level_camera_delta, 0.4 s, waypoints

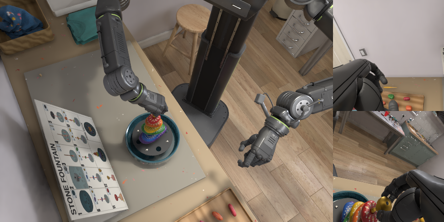R 15 775 422, 1 100 1, 100 -1 -3, 20, tips 13 22 104, 20 55 105, 5 54 105, -8 36 47, -18 35 43. L 250 689 236, -50 85 -14, 30 33 90, 20, tips 13 -16 91, 14 -62 91, 5 -37 62, -9 -34 56, -18 -33 50. Base. Camera 1068, 6 88 48, 100 -7 0

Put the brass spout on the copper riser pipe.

R500512499501500499485t502517495i498490497m500492497r500499501l501499501 L500500500500500500501t500501500i500501500m500500500r500500500l500500500 B500500500
